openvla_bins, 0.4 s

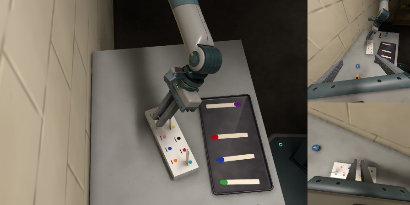R 16 52 1136, -45 63 63, -37 -77 52, 15. L 164 258 741, -47 -18 87, 81 -49 34, 128. Camera 1144, -4 -54 -84

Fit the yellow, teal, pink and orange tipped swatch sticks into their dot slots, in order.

128 129 129 128 128 128 0 128 128 128 128 128 128 255
